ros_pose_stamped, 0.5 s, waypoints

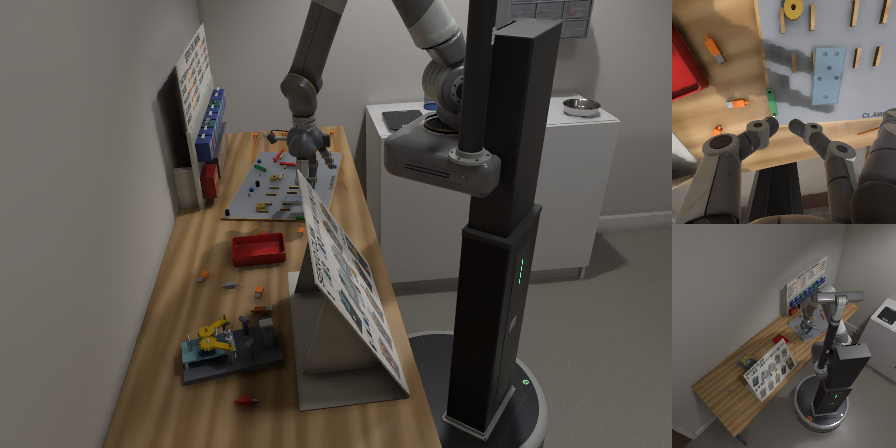R 379 172 954, 0 -1 -100, 37 -93 1, 13, tips 0 -19 176, 30 125 157, 0 16 178, -30 125 157. Base. Camera -486 1220 1611, 52 -70 -50, -81 -58 -4
pose: {position: {x: 0.3788, y: 0.1718, z: 0.9539}, orientation: {x: 0.983, y: 0.186, z: -0.001, w: 0.003}}
gripper: {position: 0.0126}
thumb: {thumb_x: 0.0000, thumb_y: -0.0194, thumb_z: 0.1760}
index: {index_x: 0.0303, index_y: 0.1247, index_z: 0.1570}
middle: {middle_x: 0.0000, middle_y: 0.0165, middle_z: 0.1780}
ring: {ring_x: -0.0303, ring_y: 0.1245, ring_z: 0.1568}
base: {forward: 0.0000, left: 0.0000, turn_left: 0.000}

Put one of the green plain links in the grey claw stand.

pose: {position: {x: 0.3790, y: 0.1724, z: 0.9542}, orientation: {x: 0.983, y: 0.186, z: 0.000, w: 0.002}}
gripper: {position: 0.0409}
thumb: {thumb_x: 0.0000, thumb_y: -0.0393, thumb_z: 0.1820}
index: {index_x: 0.0303, index_y: 0.1240, index_z: 0.1574}
middle: {middle_x: 0.0000, middle_y: 0.0375, middle_z: 0.1840}
ring: {ring_x: -0.0303, ring_y: 0.1243, ring_z: 0.1564}
